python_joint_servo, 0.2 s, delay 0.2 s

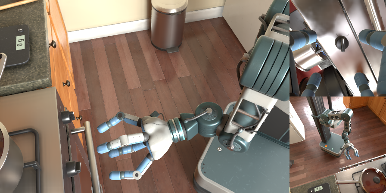R joints 74 -75 64 122 82 -45 -18, 552 -413 856, 70 -70 -17, 64 71 -29, 99, tips 0 -59 157, 59 0 157, 0 59 157, -59 0 157. Torso joints 531. Camera 758 -189 1493, -50 -30 -81, -51 86 0
arm.servo_j([1.292, -1.301, 1.120, 2.129, 1.438, -0.781, -0.313])
arm.gripper.move(0.099)
arm.move_thumb(0.000, -0.059, 0.157)
arm.move_index(0.059, 0.000, 0.157)
arm.move_middle(0.000, 0.059, 0.157)
arm.move_ring(-0.059, 0.000, 0.157)
torso.move(0.531)

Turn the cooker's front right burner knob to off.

arm.servo_j([1.517, -1.536, 1.353, 1.718, 1.481, -0.761, -0.377])
arm.move_thumb(0.000, -0.060, 0.157)
